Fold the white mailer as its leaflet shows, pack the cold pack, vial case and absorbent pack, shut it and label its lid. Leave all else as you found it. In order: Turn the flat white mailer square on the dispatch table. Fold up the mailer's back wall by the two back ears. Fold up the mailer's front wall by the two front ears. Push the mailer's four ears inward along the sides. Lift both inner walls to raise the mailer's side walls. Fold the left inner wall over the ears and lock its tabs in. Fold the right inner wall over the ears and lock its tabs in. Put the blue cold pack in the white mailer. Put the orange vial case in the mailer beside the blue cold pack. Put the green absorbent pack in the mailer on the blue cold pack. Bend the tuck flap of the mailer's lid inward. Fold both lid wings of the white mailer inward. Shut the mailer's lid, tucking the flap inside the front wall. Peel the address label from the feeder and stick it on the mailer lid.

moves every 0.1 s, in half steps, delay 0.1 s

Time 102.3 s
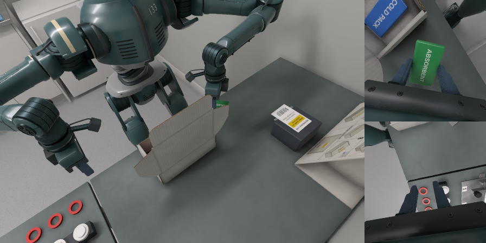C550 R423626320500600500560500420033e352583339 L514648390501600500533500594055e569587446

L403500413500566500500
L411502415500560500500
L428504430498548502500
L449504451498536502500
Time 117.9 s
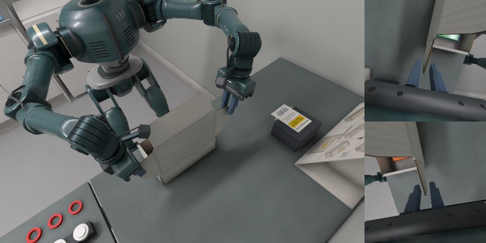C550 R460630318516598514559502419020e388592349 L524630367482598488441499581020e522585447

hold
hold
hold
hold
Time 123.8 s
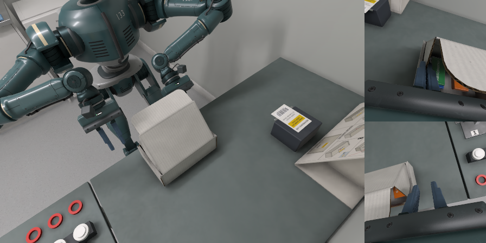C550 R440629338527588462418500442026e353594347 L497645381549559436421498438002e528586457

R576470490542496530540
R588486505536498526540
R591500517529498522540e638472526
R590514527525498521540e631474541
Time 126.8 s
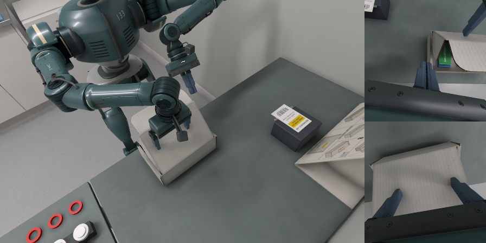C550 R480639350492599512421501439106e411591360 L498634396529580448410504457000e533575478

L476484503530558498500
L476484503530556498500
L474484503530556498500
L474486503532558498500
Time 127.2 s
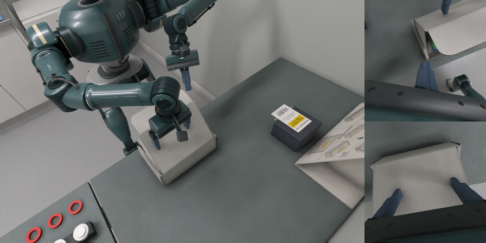C550 R480639350492599512421501439106e411591360 L494630396509591459400510500000e532571480

L474488502532558498500
L470488498530558500500
L461490490530558500500
L442494469530556498500
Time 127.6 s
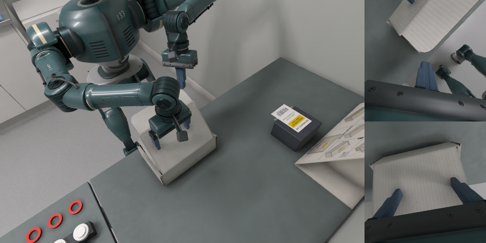C550 R480639350492599512421501439106e411591360 L488627397496598480410505543000e530569472

L427498452530554498500
L431502452524546499500
L448504461518536499500
L471502478510520499500
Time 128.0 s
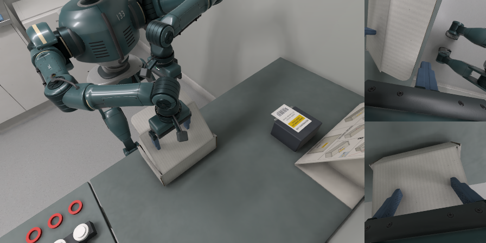C550 R480639350492599512421501439106e411591360 L474626389493600504433493574000e520569450

hold
L500500500
hold
L502502498
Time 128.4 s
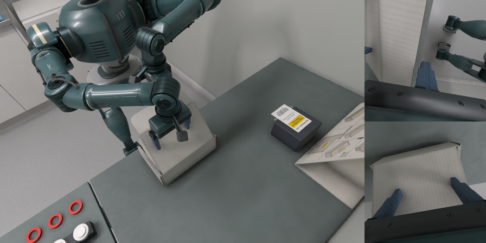C550 R480639350492599511421500439106e411591360 L470626386494599509440489579000e515569444

L511502489500500502500
L521506481502500502500e496504492
R498504500 L513518485502500502500e496506492
L502528496
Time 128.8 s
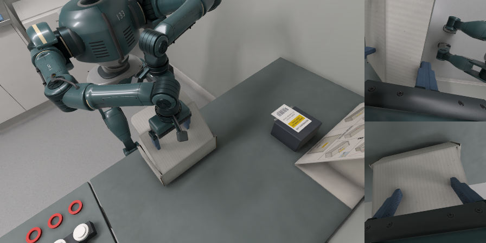C550 R480639350492599511421500439106e411591360 L472627384493599509440488579000e515570443

R496506502500500502500 L500538500496500498500
R496508504500500502500 L502544500492500494500
R494510504 L504548496485500489500
L506552492481500485500
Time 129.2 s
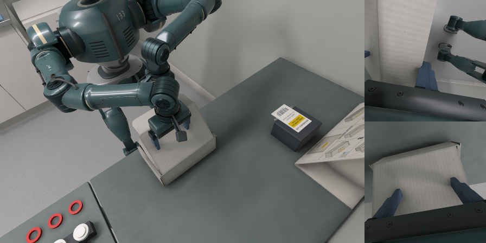C550 R480639350492599511420501440106e411591360 L472634384494600508440490579000e516572443

R496508502 L511552485477500481500
R496508502 L517550479473500480500
R496506502500500502500 L520546473469500478500
R496506502 L524544469467500476500
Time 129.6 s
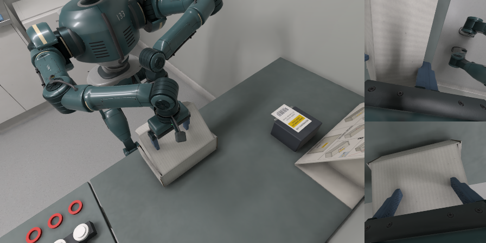C550 R479640350492599511420500440106e410592359 L474645382507599492440511579000e517574443

L528538464469500478500
L530530460473500480500
L530522460479500483500e491502488
R498502498 L528516464485500489500
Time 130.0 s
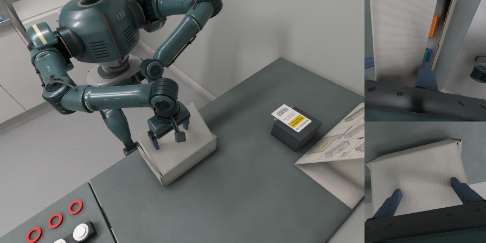C550 R479640351492599512420500440106e410592359 L479653375523593470444538574000e516575442

L519508477
hold
L502502498500500500500
hold
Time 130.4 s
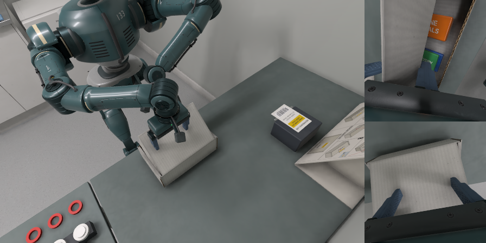C550 R479640351492599512420500440106e410592359 L483655370527589464446545571000e515576441

R498504500
R496510500 L498500498502500502500
R494516502500502500500 L498498498
R490522507 L492498504502502502500
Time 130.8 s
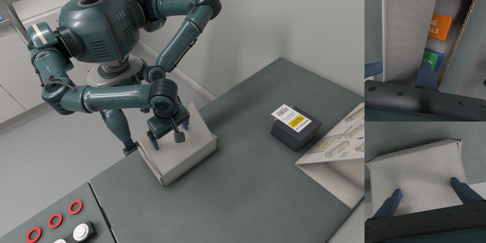C550 R478641351492599512420501440106e409592359 L483655370527589464446545571000e515576441

R490526509 L487498513
R491528511 L485496517
R490528509 L487494517
R494522506 L493496510
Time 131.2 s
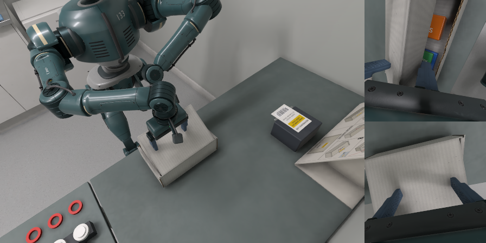C550 R477644353492599512419501441106e407594357 L480655372526590465447544572000e515575441

hold
R498510500
hold
R498510500 L500498500
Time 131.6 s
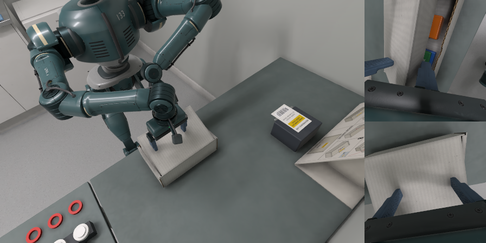C550 R476646353492599512420501441106e406595357 L480654374526590465447544572000e515575441

R496518502 L496498504
R494528504498500500500 L491496513
R494534506496500498500 L481488523502500502500
R494536506494500496500 L476478531
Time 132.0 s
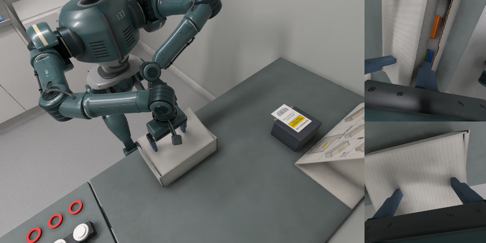C550 R476648354492599511419500441106e405596356 L478654376526590465447543573000e515575441

R494538504490500493500 L470468538
R496536502485500491500 L472464544502496502528
R498528500487500491500 L503464548508480508500
R500524500492500492500 L541468550513462511500e525478543
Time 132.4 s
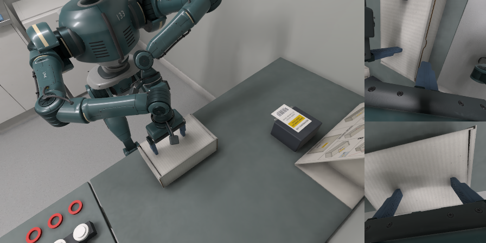C550 R475655355498600503419500441106e401599354 L473647384525591467444541572003e515570443

R500518500 L573466554517446517500e536482560
R500504500 L587466555519436523500e542492572
R502478500 L587470543514432529500e542504576
R506446496500500500470 L580478531506430532500
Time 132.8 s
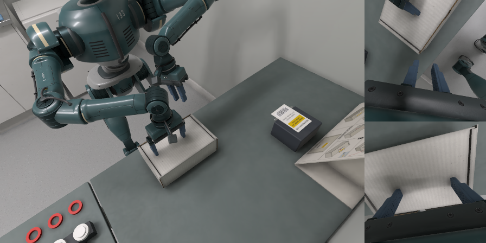C550 R475656355500600500420500441106e399600353 L488639395521597488414524545028e523567456

R521424477500500500500 L579480523502430532500
R536424460 L583482519502430534500
R542438458 L585482515502430534500
R536454464 L585484513502430534500
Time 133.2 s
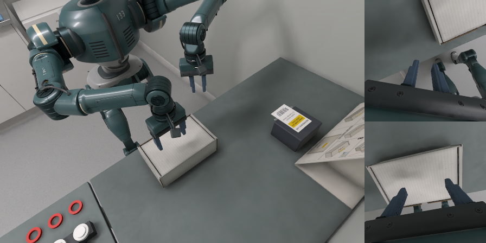C550 R480642349500600500419500441078e404593355 L506635400499600496400499495028e531571471

R519476479 L585486513502430532500
R506492492 L589490509500430532500e511516543
L594498503490432529500
L600504498481432523500
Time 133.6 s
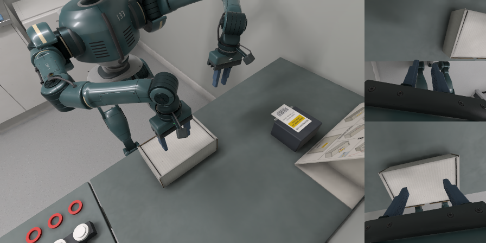C550 R483637345500600500419500441076e410589359 L524632402478597490419476446028e534576482

L606514494475430517500
L610520490471430514500
L611522488469430514500
L614522489469430514500
